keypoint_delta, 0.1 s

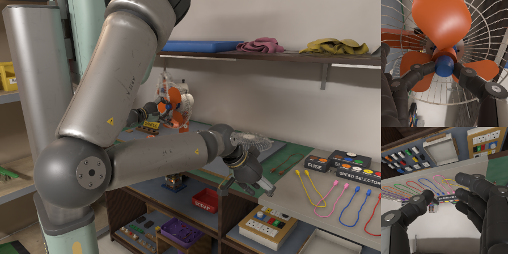R 189 422 720, 53 77 36, -56 0 83, 29, tips 0 -24 145, 23 23 147, 0 22 147, -23 23 147. L -120 350 1369, 64 0 77, 0 -100 0, 19, tips 0 19 144, 23 -79 145, 0 -18 146, -23 -85 143. Base. Camera 1369, -1 31 95, 100 2 0

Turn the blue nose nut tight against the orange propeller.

R500500500503500496498500504t500500500i500500500m500500500r500500499 L500499500500514499500485499t500494498i500500500m500510497r500500500 B500500500
